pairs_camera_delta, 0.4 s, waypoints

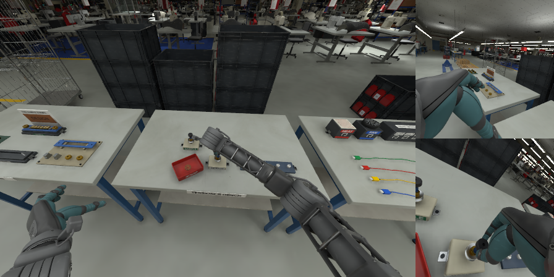R 55 71 748, 0 71 70, 50 -61 62, 11, tips 15 29 125, 15 66 126, 6 44 67, -10 41 60. L -357 165 398, -5 -4 100, 93 37 6, 96, tips 15 12 123, 21 -106 124, 4 -106 125, -13 -107 122. Base. Head -19 45. Camera 689, 0 -71 -71

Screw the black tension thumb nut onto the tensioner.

R: position x=-3 y=+4 z=-4 rotation rx=+0.3 ry=-1.6 rz=-1.5 grip=-11 thumb thumb_x=+0 thumb_y=+3 thumb_z=-1 index index_x=+0 index_y=-4 index_z=-1 middle middle_x=+0 middle_y=+0 middle_z=+0 ring ring_x=+0 ring_y=+0 ring_z=+0 | L: position x=+0 y=+0 z=+0 | base forward=+0 left=+0 turn_left=+0.0 | head pan=+0.1 tilt=+0.1
